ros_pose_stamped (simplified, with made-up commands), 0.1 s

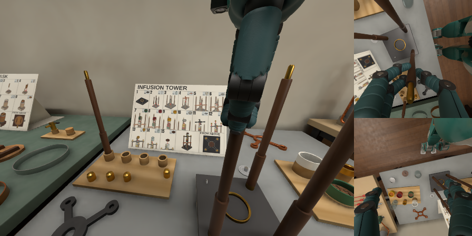R 249 -302 1164, 0 -1 -100, 0 100 -1, 126, tips 0 -75 146, 12 74 147, -12 74 147. L 337 -10 1023, 1 0 -100, -97 24 -1, 0, tips 0 12 144, 12 -12 147, -12 0 144. Base. Head 15 23. Camera 197 25 1075, 89 24 -39, 27 -96 0
right_pose: {position: {x: 0.2493, y: -0.3019, z: 1.1644}, orientation: {x: 0.000, y: -1.000, z: 0.003, w: 0.000}}
right_gripper: {position: 0.1261}
right_thumb: {thumb_x: 0.0000, thumb_y: -0.0749, thumb_z: 0.1456}
right_index: {index_x: 0.0115, index_y: 0.0737, index_z: 0.1467}
right_middle: {middle_x: -0.0115, middle_y: 0.0737, middle_z: 0.1467}
left_pose: {position: {x: 0.3367, y: -0.0095, z: 1.0233}, orientation: {x: -0.617, y: 0.787, z: -0.003, w: 0.002}}
left_gripper: {position: 0.0002}
left_thumb: {thumb_x: 0.0000, thumb_y: 0.0116, thumb_z: 0.1442}
left_index: {index_x: 0.0115, index_y: -0.0118, index_z: 0.1466}
left_middle: {middle_x: -0.0115, middle_y: 0.0005, middle_z: 0.1435}
base: {forward: 0.0000, left: 0.0000, turn_left: 0.000}
head: {pan: 0.269, tilt: 0.401}

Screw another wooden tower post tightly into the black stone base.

right_pose: {position: {x: 0.2498, y: -0.3026, z: 1.1641}, orientation: {x: 0.000, y: -1.000, z: 0.003, w: 0.000}}
right_index: {index_x: 0.0115, index_y: 0.0736, index_z: 0.1468}
right_middle: {middle_x: -0.0115, middle_y: 0.0736, middle_z: 0.1468}
left_pose: {position: {x: 0.3392, y: -0.0111, z: 1.0234}, orientation: {x: -0.397, y: 0.918, z: -0.006, w: -0.001}}
left_gripper: {position: 0.0000}
left_thumb: {thumb_x: 0.0000, thumb_y: 0.0032, thumb_z: 0.1403}
left_index: {index_x: 0.0115, index_y: 0.0014, index_z: 0.1409}
left_middle: {middle_x: -0.0115, middle_y: -0.0060, middle_z: 0.1465}
head: {pan: 0.268, tilt: 0.401}
